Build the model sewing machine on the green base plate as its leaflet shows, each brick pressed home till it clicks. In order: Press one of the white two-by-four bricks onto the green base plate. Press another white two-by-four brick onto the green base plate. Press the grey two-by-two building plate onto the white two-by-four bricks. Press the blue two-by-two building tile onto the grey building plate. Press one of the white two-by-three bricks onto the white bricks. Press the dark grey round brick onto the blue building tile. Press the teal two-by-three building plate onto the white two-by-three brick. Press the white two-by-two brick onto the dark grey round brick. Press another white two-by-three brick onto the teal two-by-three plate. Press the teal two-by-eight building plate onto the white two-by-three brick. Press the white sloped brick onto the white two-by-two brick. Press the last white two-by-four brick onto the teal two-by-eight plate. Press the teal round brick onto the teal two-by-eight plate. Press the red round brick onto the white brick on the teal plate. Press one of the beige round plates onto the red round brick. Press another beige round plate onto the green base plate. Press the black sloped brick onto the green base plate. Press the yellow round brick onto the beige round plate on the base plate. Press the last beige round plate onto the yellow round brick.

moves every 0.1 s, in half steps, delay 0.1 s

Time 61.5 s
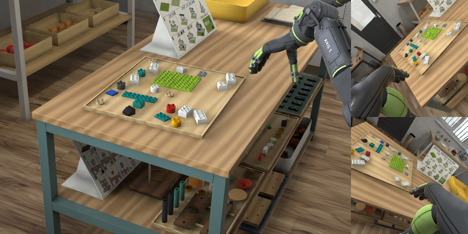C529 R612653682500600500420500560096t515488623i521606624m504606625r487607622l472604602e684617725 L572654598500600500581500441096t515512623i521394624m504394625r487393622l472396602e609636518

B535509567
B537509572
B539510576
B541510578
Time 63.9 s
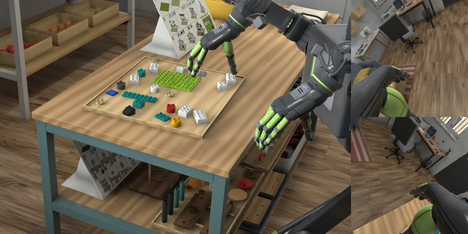C529 R530654601501600500402501481096t515488623i521606624m504606625r487607622l472604602e544617682 L565654515500600500598500520096t515512623i521394624m504394625r487393622l472396602e651636488

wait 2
Ri501500500r500487501l500497502
Ri502500500m501500500r500460494l502476507
Ri502500500m502500500r502439468l506444494
Rm502500500r503449451l507439465
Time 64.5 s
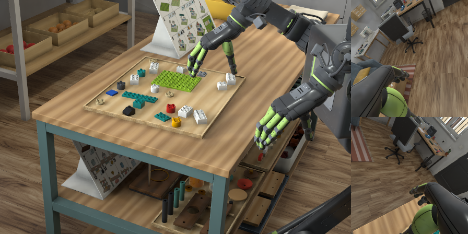C529 R530654602501600500402501481096t515488623i522605624m504606625r487578620l473589608e544617682 L565654515500600500598500520096t515512623i521394624m504394625r487393622l472396602e651636488

Rr502476453l504462454
Rr501495474l501490464
Rl500500488
Rt500502501i501497501m500498500r500500497l501501495
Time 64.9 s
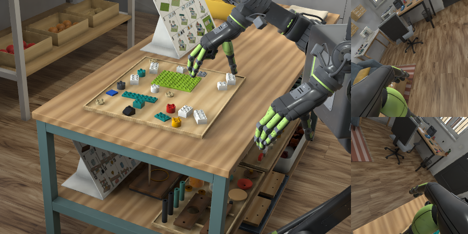C529 R530654602501600500402501481096t515488623i523606624m506606625r490540568l478538563e544617682 L565654515500600500598500520096t515512623i521394624m504394625r487393622l472396602e651636488

R500512515t500512501i501485501m500488500
R499530535t500511501
R499546552503500501500t500513501i500489500m500488500
R497558563504500500500t500512500i500490500m500488500
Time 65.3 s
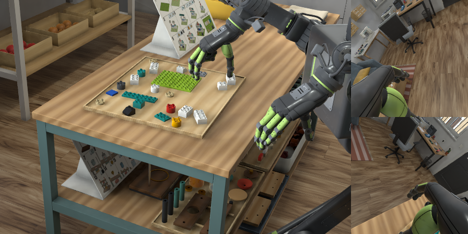C529 R529658606500600500402500481080t515499624i524591626m506595625r490540566l479539560e544619685 L565654515500600500598500520096t515512623i521394624m504394625r487393622l472396602e651636488

R496564568504500500500t500512500i500488500m500488500
R498564567504500500500t500511500i500489500m500488500
R498564567504500500500t500511500i500495500m500489500
R498564567505500502500t500503500i500495500m500495500
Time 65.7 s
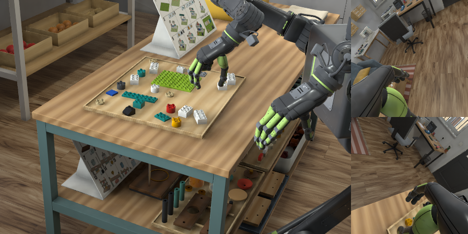C529 R529673621500600504402501481052t515512625i524579626m506581625r490540566l479539560e544628698 L565654515500600500598500520096t515512623i521394624m504394625r487393622l472396602e651636488

R496566568505500502500t500502500m500496500
R496566568504500500500t500499500i500499500m500499500
R496564568504500500500t500507499i499497499m500495499r500500499l500500499
R498562567505500502500t500500499i500499500m500499500r500500501
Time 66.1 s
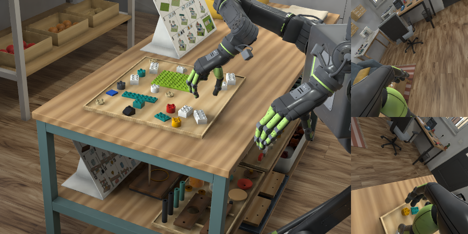C529 R528688636499600508402500481045t515516625i524576626m506576625r490540566l479539560e548637712 L565654515500600500598500520096t515512623i521394624m504394625r487393622l472396602e651637488

R498564567507500502500t500507499i500496499m500496499r500500499
R498564565t500500501i500501500m500501500r500500501
R497564563504500500500
R496562562
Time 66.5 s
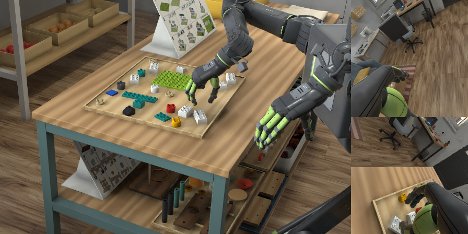C529 R527704652498599512402500481039t515520625i524574625m506574625r490540566l479539559e558648728 L565654515500600500598500520096t515512623i521394624m504394625r487393622l472396602e651637488

R497554546503500501500t500499500e534522532
R499544530e520512518
R500526515
R500510504
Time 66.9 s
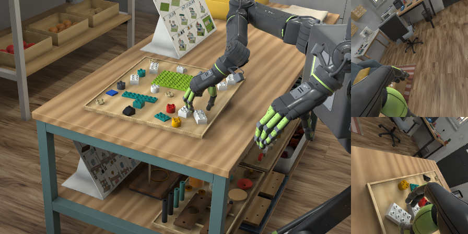C529 R526714660497599513402500481041t515519625i524575625m506574625r490540566l479539559e564652733 L565654515500600500598500520096t515512623i521394624m504394625r487393622l472396602e651636488

hold
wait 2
R501498502
R501500502
R504506500
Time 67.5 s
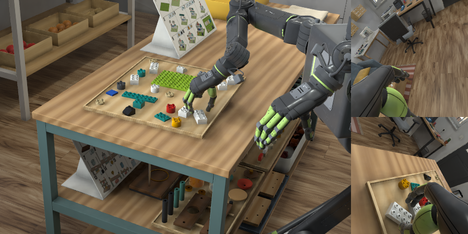C529 R526714660497599514402500481041t515519625i524575625m506574625r490540566l479539559e564652733 L565654515500600500598500520096t515512623i521394624m504394625r487393622l472396602e651636488

R506514498
R504518499
R502518499
R500514500
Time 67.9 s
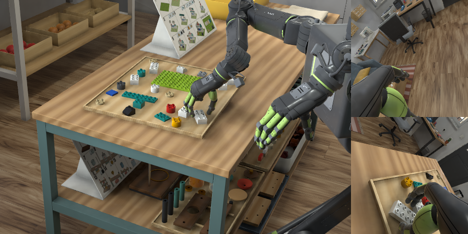C529 R527718659497599514402500481041t515519625i524575625m506574625r490540566l479539559e563653732 L565654515500600500598500520096t515512623i521394624m504394625r487393622l472396602e651636488

R501508502
R501504502
hold
hold
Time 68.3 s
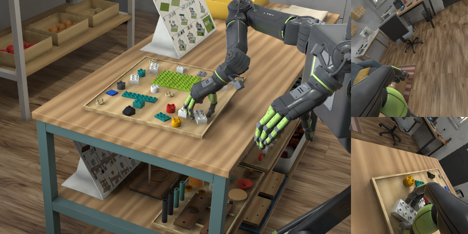C529 R527720659497599514402500481041t515519625i524575625m506574625r490540566l479539559e563654732 L565654515500600500598500520096t515512623i521394624m504394625r487393622l472396602e651636488

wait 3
R501496502
hold
hold
Rt500503499i500499500m500498500
Rt500506499i500496500m500496500
Rt500505500
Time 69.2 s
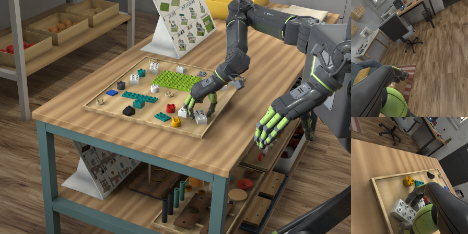C529 R527719660497599514402500481039t515520624i523574625m506573625r490540566l479539559e563654732 L565654515500600500598500520096t515512623i521394624m504394625r487393622l472396602e651636488

Ri500496500m500496500
Rt500503500i500496500m500496500
Rt500504500i500496500m500496500
Rt500499500i500496500m500501500
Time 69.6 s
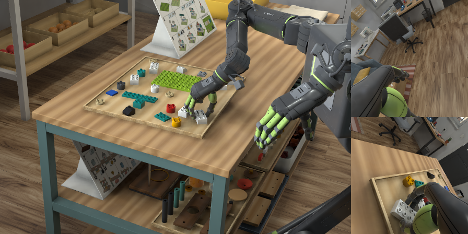C529 R527719660497599514402500481030t515524624i524569625m506569625r490540566l479539559e563654732 L565654515500600500598500520096t515512623i521394624m504394625r487393622l472396602e651636488

Rt500502500i500499500m500499500
Rt501515497i499495499m500494498r500501498l500501499
Rt502527492i499490497m500488496r500500497l501500497
Rt503531489i498486496m500486495l501501497
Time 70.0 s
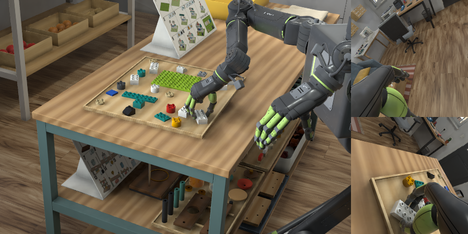C529 R527719660497599514402500481027t515526624i523568625m506568625r490540565l478539559e563654732 L565654515500600500598500520096t515512623i521394624m504394625r487393622l472396602e651636488

Rt503529489m499486494r500500497
R500498500t503530489i498484495m499484494r500500497l501501498
R499480503500502500500t503529489l500500498
R498458507500506500500r500500497l500500498
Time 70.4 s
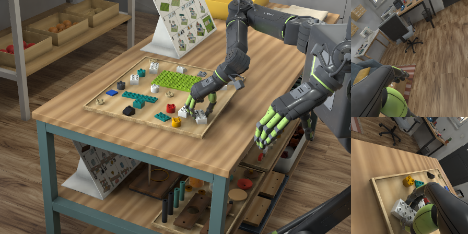C529 R527719660497599514402500481026t515527624i523568625m506568625r490540562l479540556e563654732 L565654515500600500598500520096t515512623i521394624m504394625r487393622l472396602e651636488

R497452519500516500500
R494462534500528500500r500501497l500501498
R491476542500534500500
R490488545500536500500
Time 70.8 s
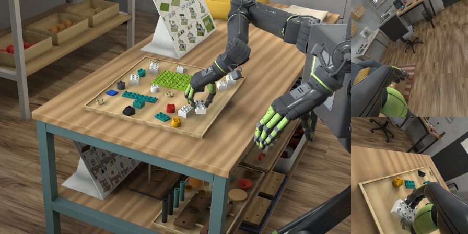C529 R526710664499599514400500494026t516527624i523568625m506568625r490540559l479540553e565651734 L565654515500600500598500520096t515512623i521394624m504394625r487393622l472396602e651636488

R489494543500536500500r500501498l500501498
R491498542502534499500
R492502540502534499500
R493502537500536500500r499502499
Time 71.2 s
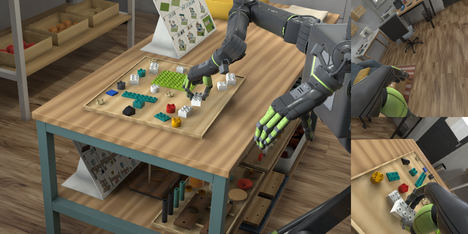C529 R524709673503599513402500521026t516527624i523568625m506568625r490541557l478542551e567651735 L565654515500600500598500520096t515512623i521394624m504394625r487393622l472396602e651636488

R493502537500536500500
R493502537500536500500
R490502536500536500500
R492502533502534499500e497494499
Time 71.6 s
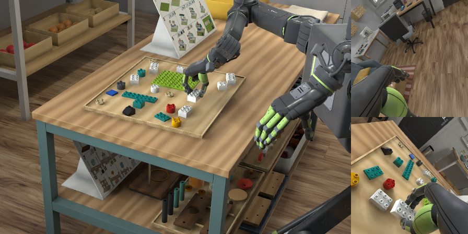C529 R523710681506599512412500547026t516527624i523568625m506568625r490543556l478542551e567651736 L565654515500600500598500520096t515512623i521394624m504394625r487393622l472396602e651636488

R492500535502534499500
R494500534500536500500
R494502534500536500500
R492502533500534500500
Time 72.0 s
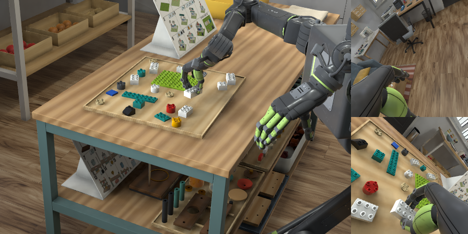C529 R522710689510599510427500569026t516527624i523568625m506568625r490543556l478542551e567651735 L565654515500600500598500520096t515512623i521394624m504394625r487393622l472396602e651636488

R492500533500534500500
R494500534502536499500
R494502534502536499500
R494502534501534502500
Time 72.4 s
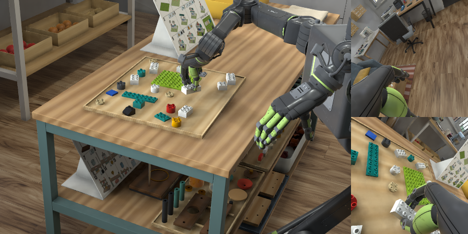C529 R520711697513599507452500588026t516527624i523568625m506568625r490543556l478542551e567652735 L565654515500600500598500520096t515512623i521394624m504394625r487393622l472396602e651636488

R492502535501534502500
R493502537500536500500
R492502535500536500500
R493500537502534499500
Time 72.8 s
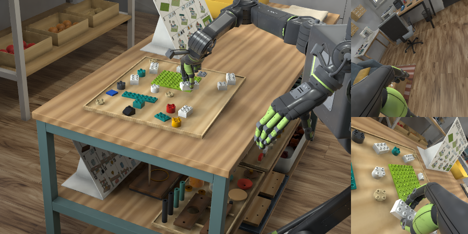C529 R518711705513599503477500597026t516527624i523568625m506568625r490543556l478542551e567652735 L565654515500600500598500520096t515512623i521394624m504394625r487393622l472396602e651636488

R493500537502534499500
R494502539500536500500
R493502542500536500500
R491502544500534500500
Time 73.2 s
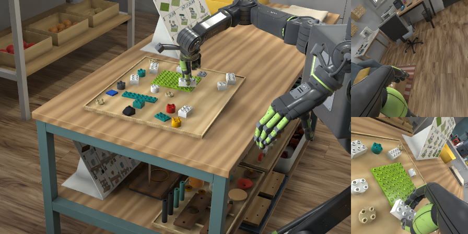C529 R517712712514599500501500600026t516527624i523568625m506568625r490543556l478542551e567653735 L565654515500600500598500520096t515512623i521394624m504394625r487393622l472396602e651636488

R492504546501534502500
R493506548501532502500e498496501
R494512539500526500500t502529489
R494516528500518500500
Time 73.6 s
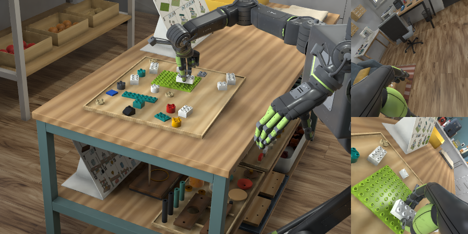C529 R515713722513599496527500596026t516527624i523568625m506568625r490543556l478542551e567653735 L565654515500600500598500520096t515512623i521394624m504394625r487393622l472396602e651636488

R498514516500510500500
R500504506
hold
hold
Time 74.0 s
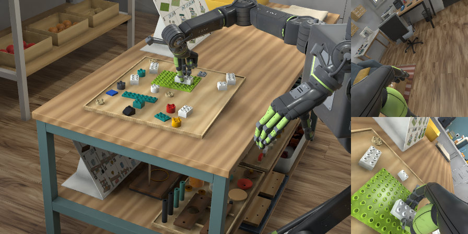C529 R514716726513599495536500593026t515527624i523568625m506568625r490543556l478542551e566654735 L565654516500600500598500520096t515512623i521394624m504394625r487393622l472396602e651637488

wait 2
R499496496
R494494491
R495496493502500499500
R499500498
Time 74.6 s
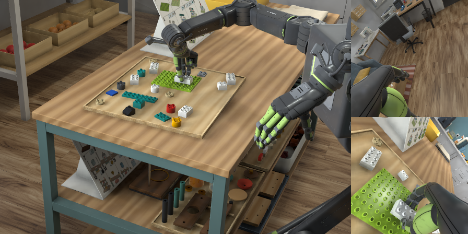C529 R513715725513599495536500593026t515527624i523568625m506568625r490543556l478542551e565653734 L565654516500600500598500520096t515512623i521394624m504394625r487393622l472396602e651636488

R502502499
hold
hold
hold
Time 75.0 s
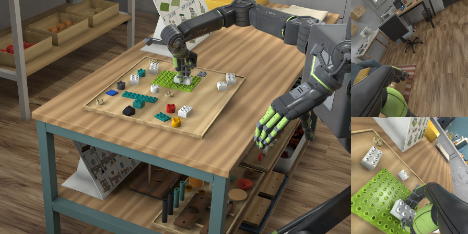C529 R514716725513599496536499593026t515527624i523568625m506568625r490543556l478542551e565654734 L565654515500600500598500520096t515512623i521394624m504394625r487393622l472396602e651636488

R500500500499498503500
hold
R503502501
R502506499
R500512500
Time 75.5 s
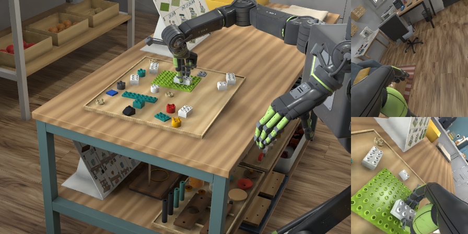C529 R514716725512599495535500594026t515527624i523568625m506568625r490543556l478542551e566654735 L565654515500600500598500520096t515512623i521394624m504394625r487393622l472396602e651636488

R500518500
R502526499
R500534500
R500532500t503530489
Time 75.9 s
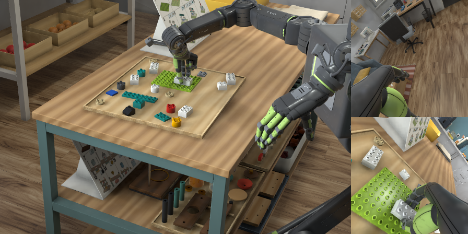C529 R514718725511599496535500594025t515527624i523568625m506567624r490543556l478542551e565654734 L565654515500600500598500520096t515512623i521394624m504394625r487393622l472396602e651637488

hold
R500512500
R500500500
R500498500
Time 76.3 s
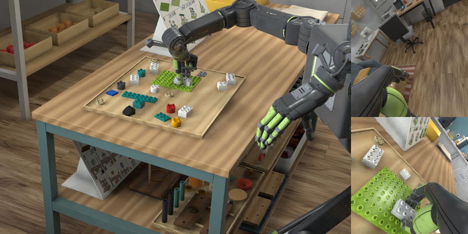C529 R514718725512599496535500594025t515527624i523567625m506567624r490543556l478542551e565654734 L565654515500600500598500520096t515512623i521394624m504394625r487393622l472396602e651636488

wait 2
R502498499t502523492i499488497m500489496
R502496499t501508498i500496499m500496499
Rt500499500i500501500m500501500
Rt500497500i500503500m500503500
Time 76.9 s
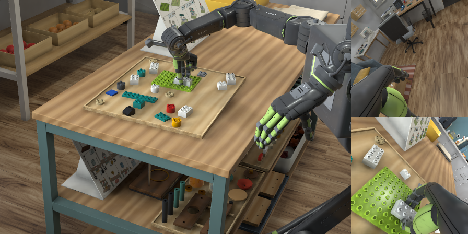C529 R514718725512599496535500594026t515526624i523568625m506567625r490543556l478542551e566654734 L565654515500600500598500520096t515512623i521394624m504394625r487393622l472396602e651636488

Rt500496500i500505500m500505500
Rt500493500i500508500m500508500r500498504l500498504
Ri500504500m500504500r500499504l500499503
Rt500497500r500498507l501498506
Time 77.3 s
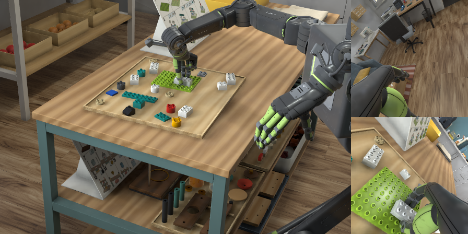C529 R514718725512599495535500594040t515520624i524575625m506575625r490542558l478541553e566654734 L565654515500600500598500520096t515512623i521394624m504394625r487393622l472396602e651636488

R500496500r500500504l501500503
R505478502500494500500r500500503l500500503
R512462504500486500500r500500502l500500502
R524464506500476500500r500500502
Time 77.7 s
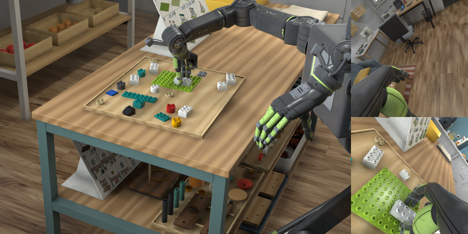C529 R514715725513599496531500595042t515518624i523575625m506575625r490541563l478540557e568653736 L565654515500600500598500520096t515512623i521394624m504394625r487393622l472396602e651636488

R533476508500468500500
R537484511500464500500r500500501l501500501
R536490510500464500500r500499501
R533494508499464498500
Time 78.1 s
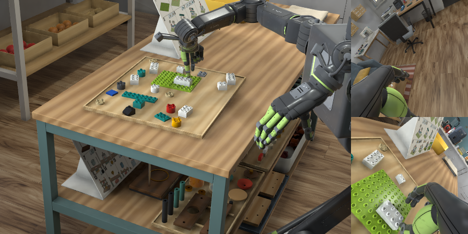C529 R520710727513599499511500599042t515518624i523575625m506575625r490541565l478540558e576652741 L565654515500600500598500520096t515512623i521394624m504394625r487393622l472396602e651636488

R531494507499464498500r500499501
R529494508500464500500
R529496508500464500500l500499501
R529498508500464500500
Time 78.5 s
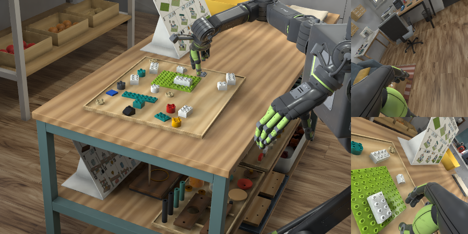C529 R527709729513599502483500599042t515518624i523575625m506575625r490540566l479540559e587652746 L565654516500600500598500520096t515512623i521394624m504394625r487393622l472396602e651636488

R529498508500464500500
R526496507500464500500
R526496507500464500500
R526498507500464500500
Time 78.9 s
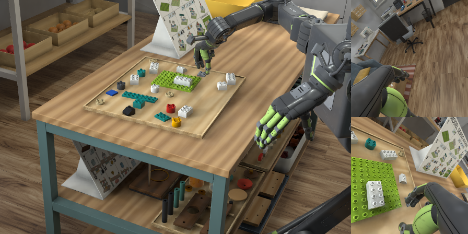C529 R533709731512599506456500590042t515518624i523575625m506575625r490540566l478539560e600653750 L565654516500600500598500520096t515512623i521394624m504394625r487393622l472396602e651636488

R528498506500464500500e572510504
R528496506500464500500
R526496507500464500500
R527496509500464500500
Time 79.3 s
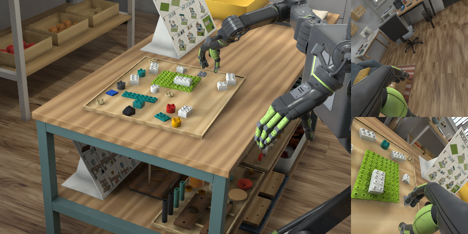C529 R540708733510599509433500574042t515518624i523575625m506575625r490540566l478539560e616655751 L565654516500600500598500520096t515512623i521394624m504394625r487393622l472396602e651636488

R527498509500464500500
R528498506500464500500e576508485
R528498506500464500500
R529498508500464500500
